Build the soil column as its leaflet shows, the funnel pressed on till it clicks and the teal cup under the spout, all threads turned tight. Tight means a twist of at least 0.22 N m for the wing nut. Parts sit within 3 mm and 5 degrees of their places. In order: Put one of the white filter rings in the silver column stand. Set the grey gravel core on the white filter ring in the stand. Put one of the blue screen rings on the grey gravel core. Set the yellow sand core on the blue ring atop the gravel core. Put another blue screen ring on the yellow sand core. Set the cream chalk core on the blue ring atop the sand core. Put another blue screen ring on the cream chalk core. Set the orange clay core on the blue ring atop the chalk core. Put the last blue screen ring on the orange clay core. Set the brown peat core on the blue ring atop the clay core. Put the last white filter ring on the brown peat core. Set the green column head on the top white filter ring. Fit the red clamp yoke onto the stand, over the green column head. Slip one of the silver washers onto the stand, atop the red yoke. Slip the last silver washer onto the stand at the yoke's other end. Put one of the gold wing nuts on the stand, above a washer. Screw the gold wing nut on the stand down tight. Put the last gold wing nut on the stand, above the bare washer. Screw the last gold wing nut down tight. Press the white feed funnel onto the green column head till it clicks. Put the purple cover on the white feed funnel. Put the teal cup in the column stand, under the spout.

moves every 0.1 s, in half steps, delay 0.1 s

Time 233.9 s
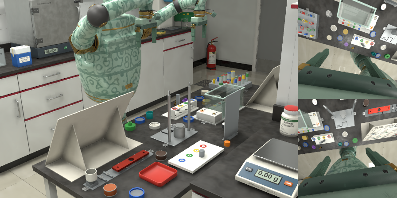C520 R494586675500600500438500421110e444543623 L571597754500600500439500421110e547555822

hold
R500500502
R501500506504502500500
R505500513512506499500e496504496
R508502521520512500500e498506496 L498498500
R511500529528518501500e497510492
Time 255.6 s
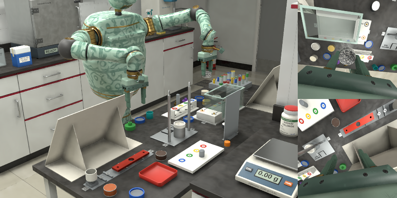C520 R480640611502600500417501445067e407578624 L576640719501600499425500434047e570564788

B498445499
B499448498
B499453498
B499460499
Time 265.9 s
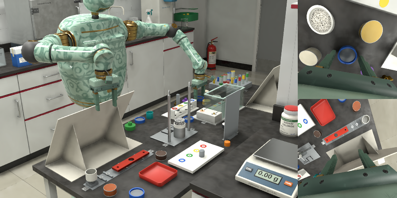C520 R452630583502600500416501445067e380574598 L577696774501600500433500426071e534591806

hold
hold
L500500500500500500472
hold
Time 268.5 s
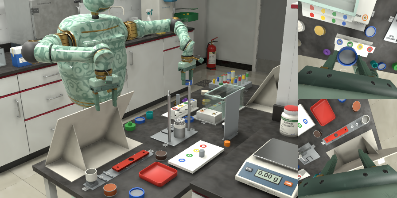C520 R452630583502600500416501445067e380574598 L549653724501600500433501425057e542580791

L450476408
L448482408e519478401
L448486408e513478401
L448490406e505484396
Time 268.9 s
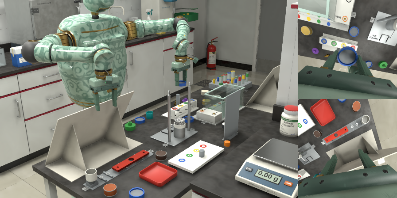C520 R452631583502600500416501445067e380574598 L538649704501600500433501425057e546575771

L450492404e498488393
L450498404
L456504403
L463508401
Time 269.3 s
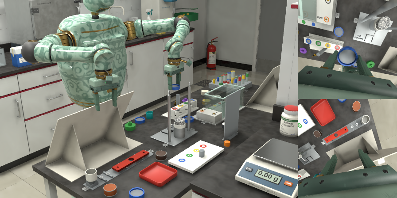C520 R452630583502600500416501445067e380574598 L528648686501600500433501425057e545573753

L473516398
L485526398
L501538401
L518546407
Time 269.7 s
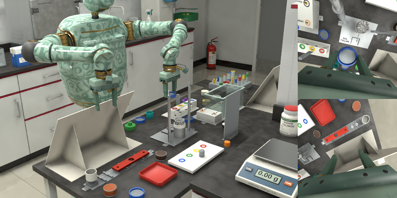C520 R452631583502600500416501445067e380574598 L522652661500600500433500425057e537579727

L533554419
L544556432
L541546452
L533534471
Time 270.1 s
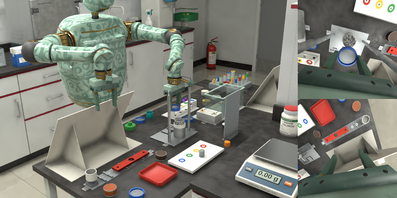C520 R452631583502600500416501445067e380574598 L527662646500600500433500425057e529588716

L521518488
hold
hold
hold
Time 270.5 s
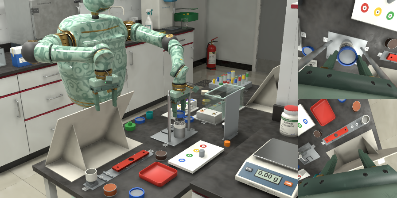C520 R452631583502600500416501445067e380574598 L532667642500600499433500425057e525592712

hold
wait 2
L502500504
hold
L500498502
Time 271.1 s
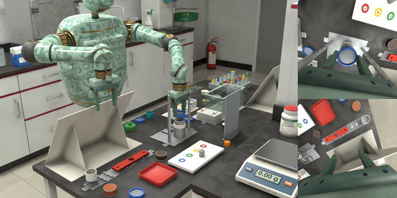C520 R452631583502600500416501445067e380574598 L532667643501600499433500425057e526592713

hold
hold
L498512500
L498526500
L498528502
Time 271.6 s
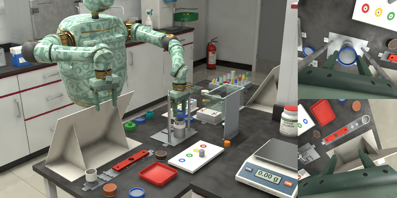C520 R452630583502600500416501445067e380574598 L532668643501600499433500425057e526593712

L500520502
L500516500
L500514500
L500508500
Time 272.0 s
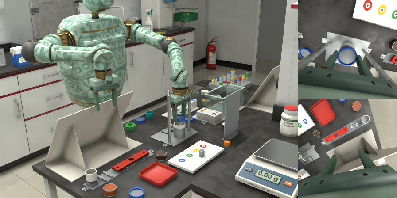C520 R452630583502600500416501445067e380574598 L532674643500600499433500426057e524597712

hold
hold
L498500502500502500513
hold
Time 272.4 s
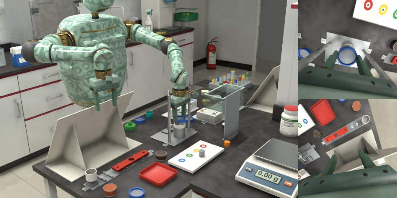C520 R452631583502600500416501445067e380574598 L532674643501600499433500426058e524597712

hold
hold
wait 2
L500480500
L498458504
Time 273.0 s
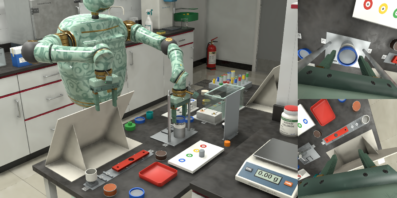C520 R452631583502600500416501445067e380574598 L532673643501600499433500426070e524596712

L484440514
L470432531e535442532
L461428546
L459430560502498500497
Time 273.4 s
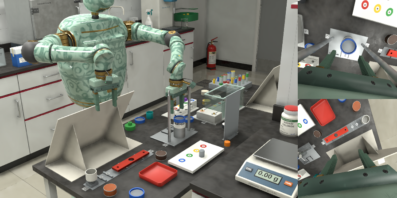C520 R452631583502600500416501445067e380574598 L527659648501600499433500426070e531585719

L475444580
L495460598502500502500
L516476608
L530490610
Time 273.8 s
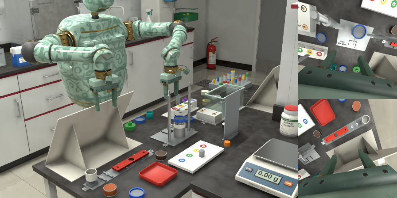C520 R452631583502600500416501445067e380574598 L525650667501600498433500426067e541576736

L541504607
L547514602
L554522598
L558528597
